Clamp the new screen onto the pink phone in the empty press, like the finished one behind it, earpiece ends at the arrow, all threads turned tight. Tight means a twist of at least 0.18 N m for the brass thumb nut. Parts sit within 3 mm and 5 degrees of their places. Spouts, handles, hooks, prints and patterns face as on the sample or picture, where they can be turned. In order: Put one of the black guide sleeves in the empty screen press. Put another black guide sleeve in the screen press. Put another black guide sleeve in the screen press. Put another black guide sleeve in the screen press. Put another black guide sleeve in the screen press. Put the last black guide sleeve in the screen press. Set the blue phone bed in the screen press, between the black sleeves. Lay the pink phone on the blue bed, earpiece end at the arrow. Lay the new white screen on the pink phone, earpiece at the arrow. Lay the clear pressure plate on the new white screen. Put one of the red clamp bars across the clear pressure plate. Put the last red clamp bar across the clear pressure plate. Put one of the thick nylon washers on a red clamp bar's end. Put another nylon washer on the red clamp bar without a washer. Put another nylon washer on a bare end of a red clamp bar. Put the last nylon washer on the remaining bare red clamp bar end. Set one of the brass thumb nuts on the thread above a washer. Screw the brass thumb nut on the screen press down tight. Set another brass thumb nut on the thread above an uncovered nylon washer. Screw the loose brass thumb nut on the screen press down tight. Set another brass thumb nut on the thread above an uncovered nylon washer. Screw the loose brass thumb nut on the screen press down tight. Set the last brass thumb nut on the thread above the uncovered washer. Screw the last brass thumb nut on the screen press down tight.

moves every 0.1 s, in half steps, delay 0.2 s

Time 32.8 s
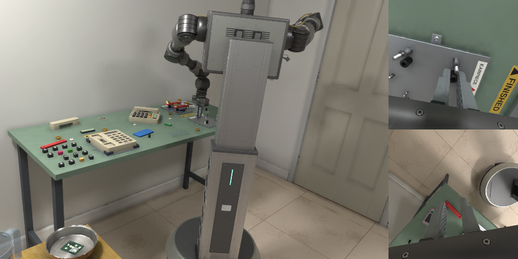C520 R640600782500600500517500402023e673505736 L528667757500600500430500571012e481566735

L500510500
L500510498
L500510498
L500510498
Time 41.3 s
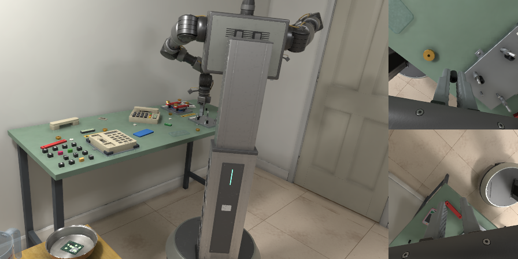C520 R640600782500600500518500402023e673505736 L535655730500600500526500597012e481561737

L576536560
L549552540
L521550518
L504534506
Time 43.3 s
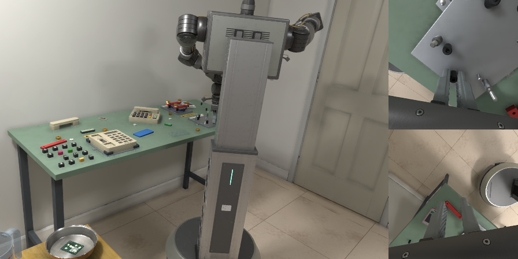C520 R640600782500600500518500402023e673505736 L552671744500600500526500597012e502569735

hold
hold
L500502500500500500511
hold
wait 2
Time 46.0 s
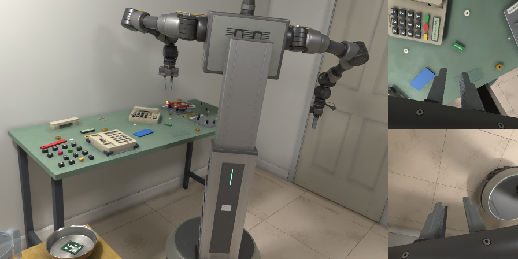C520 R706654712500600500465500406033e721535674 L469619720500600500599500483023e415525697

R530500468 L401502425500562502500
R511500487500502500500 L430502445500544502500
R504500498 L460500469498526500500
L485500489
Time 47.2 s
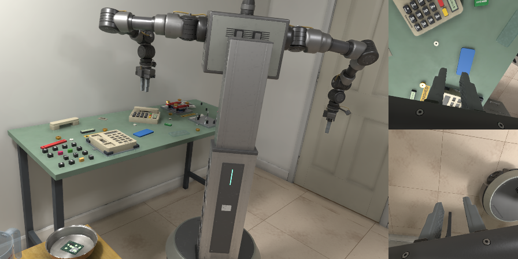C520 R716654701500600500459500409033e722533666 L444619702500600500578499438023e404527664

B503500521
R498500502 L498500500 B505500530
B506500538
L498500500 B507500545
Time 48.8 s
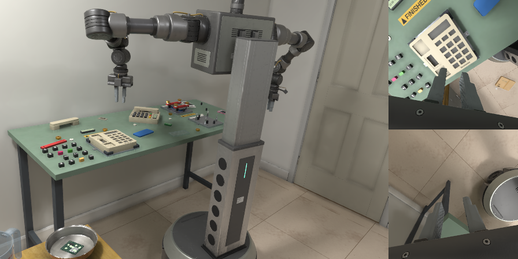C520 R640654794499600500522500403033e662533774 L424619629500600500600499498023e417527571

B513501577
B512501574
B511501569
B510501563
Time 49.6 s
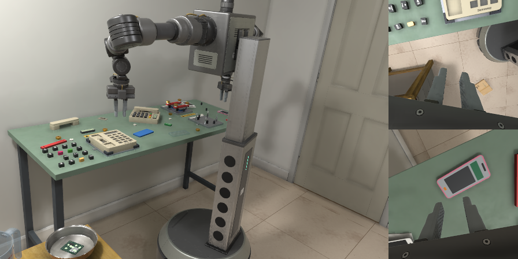C520 R564654821500600500561500421033e595533811 L436619581501600500592499539023e453527526

L501498502 B505501529
B503500520
L501500502 B502500512
R504500501 L499500503
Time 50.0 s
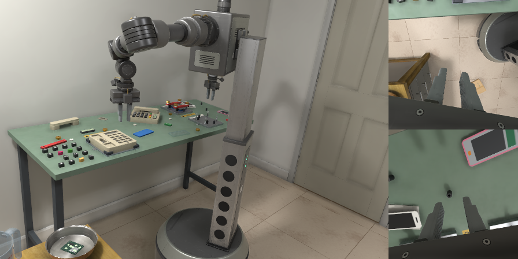C520 R545654822500600500569500427033e579533815 L442619571501600500587499549023e463527519

hold
hold
hold
hold
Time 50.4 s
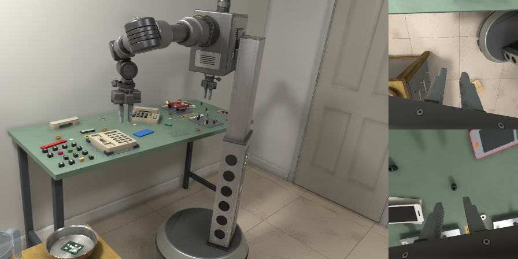C520 R543654823500600500570500428033e578533815 L443619570501600500587500550023e464527518

R508508498500496500500
R514520498500492500500
R512540498
R504554501
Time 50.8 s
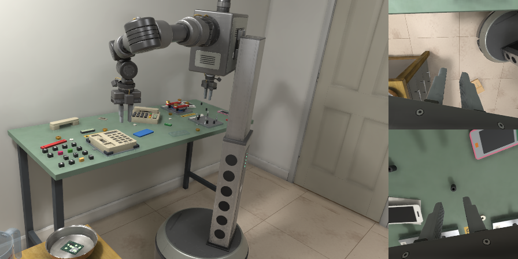C520 R544655822500600500571500430033e577533815 L443619570501600500587499550023e464527519

R500550500
R499534498
hold
R500504500
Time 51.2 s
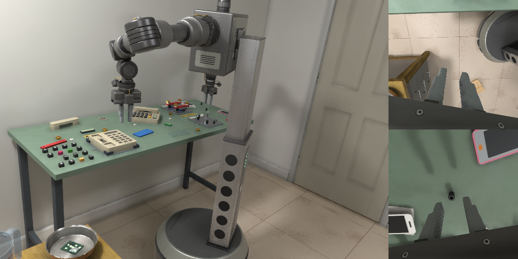C520 R545664822500600499572500431033e571538816 L443619570501600500587499550023e464527518

hold
R500500500
hold
R498504501
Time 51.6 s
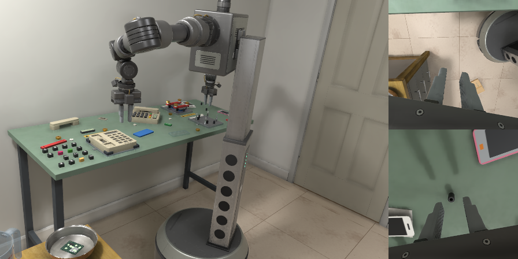C520 R545665822500600500572500431033e571539816 L443619570500600500587500550023e464527519

R498512501502498499500
R498522501
R499530503
R499532503
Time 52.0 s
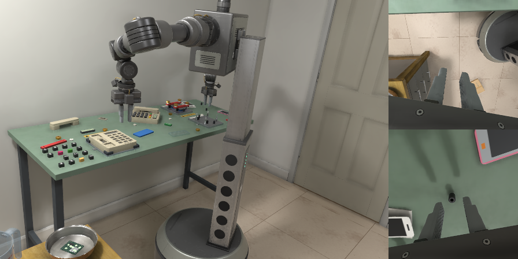C520 R545667822500600500573500431033e569540816 L443619570501600500587500550023e464527519

R498528501
R500520500
R501514497
R500508500500500500475
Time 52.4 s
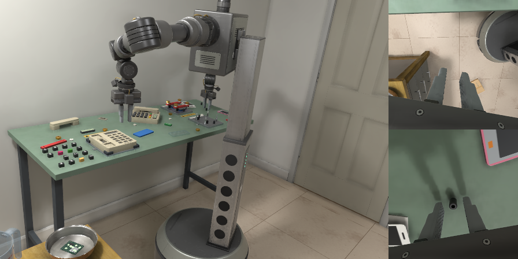C520 R544673823500600500573500431033e565544816 L443619570501600500587500550023e464527518

R500504500
R500502500
hold
hold
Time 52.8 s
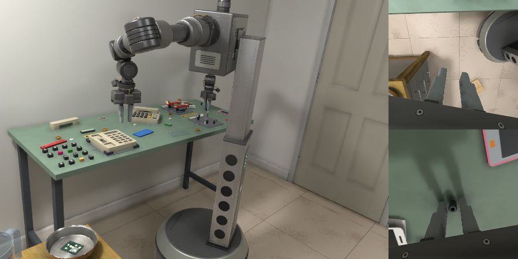C520 R544674823500600500573500431012e564545816 L443619570501600500587500550023e464527518

hold
R500502500500500500495
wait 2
R500494500
R499484496
R499458484
R497434465500502500500
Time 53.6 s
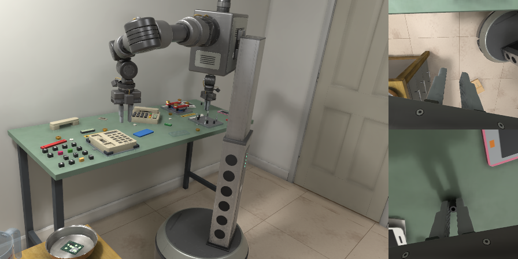C520 R544673823500600500573500431012e565544816 L443619570501600500587499550023e464527519

R495422430
R494426395
R492446373500502500500
R491470363
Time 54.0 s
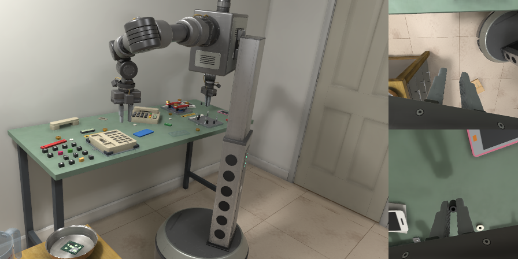C520 R544661813500600501572500431012e575536816 L443619570500600500587500550023e464527519

R489490359
R490498361497502499500
R492508379
R493518404498502501500
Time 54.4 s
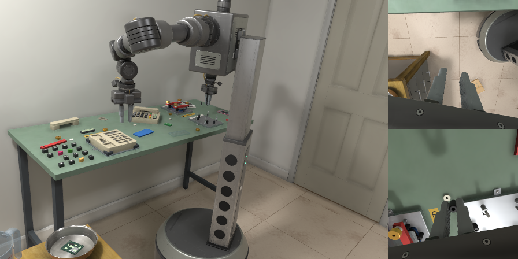C520 R542655786500600501571501430012e570540816 L443619570501600500587500550023e464527519

R496538440e446550494
R500552473
R500548494
R502532499
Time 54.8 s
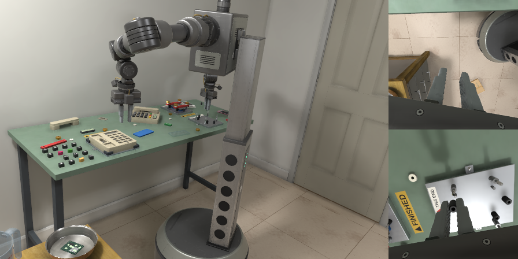C520 R541660769500600500571500429012e560550815 L443619570501600500587499550023e464527518

R500514500
hold
hold
hold
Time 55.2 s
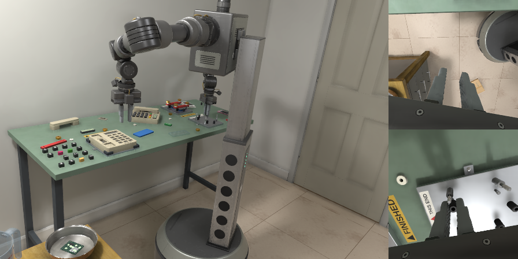C520 R541666769500600500571500429012e558552814 L443619570500600500587500550023e464527518

hold
R501502502
R499506503
R498508501
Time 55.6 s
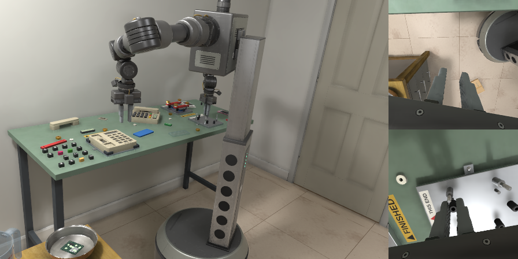C520 R541666769500600500571500429012e558552814 L443619570501600500587499550023e464527518

R498508501
R500510500
R500510500
R502510499
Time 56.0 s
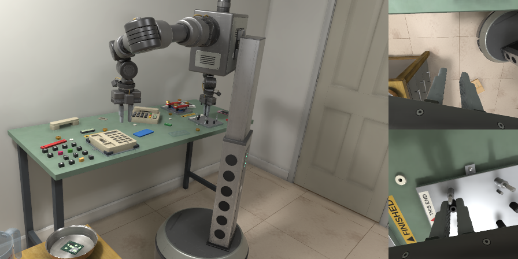C520 R540668769500600500571500429012e558553814 L443619570501600500587499550023e464527518

R500510500e505510496
R500510500e505512494
R500510500e501510496
R500508500e499506498
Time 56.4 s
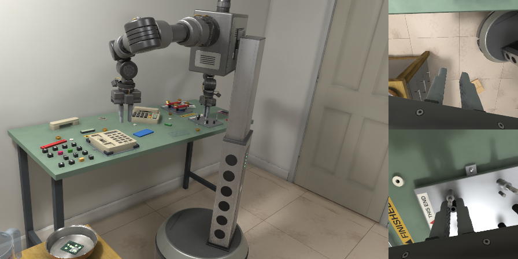C520 R540670769500600500571500429012e558555813 L443619570501600500587499550023e464527518

hold
hold
hold
R500500500
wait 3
R500500500500500500511
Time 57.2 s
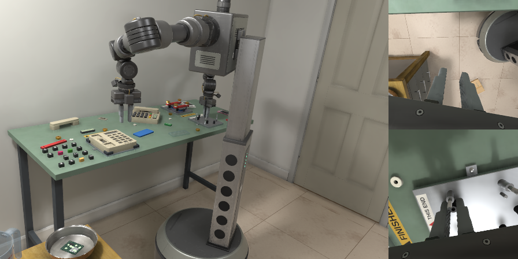C520 R540671769500600500571500429012e558556813 L443619570501600500587500550023e464527518

hold
hold
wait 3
R500492500
R500482500
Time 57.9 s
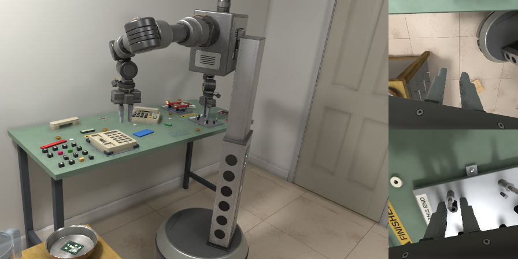C520 R540671769500600500571500429023e558556813 L443619570501600500587500550023e464527518

R500460500
R501440504
R499438517
R499450538
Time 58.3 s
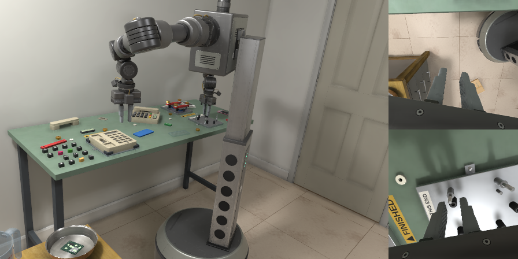C520 R540663769500600500571500429023e561551815 L443619570501600500587500550023e464527518

R496472575
R494490609502500499510
R493498632
R494500640500498500500
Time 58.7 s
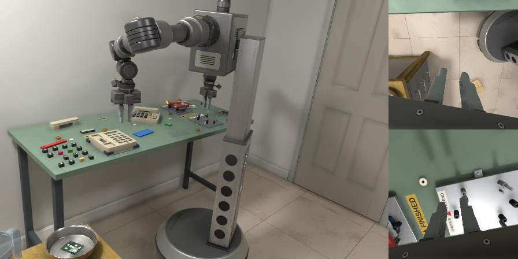C520 R539657783500600500571500429023e569542816 L443619570501600500587499550023e464527518

R493500645
R493498645
R493498645
R493500645
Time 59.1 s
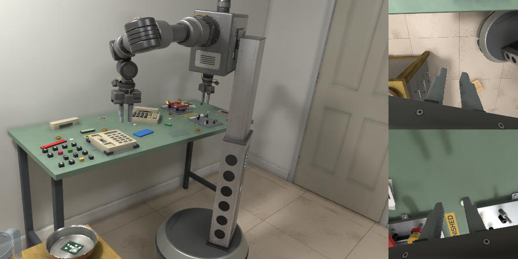C520 R538657811500600500571500430033e574537816 L443619570501600500587500550023e464527518

R492502641502498499500e464508505
R494506642
R492524635
R495540617
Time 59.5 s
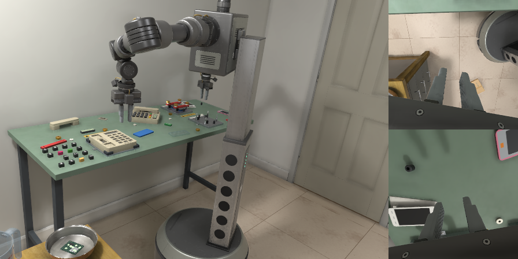C520 R537657839500600500572500431033e568538817 L443619570500600500587500550023e464527518

R496542581
R498532547502498499500
R502518518
R502506506
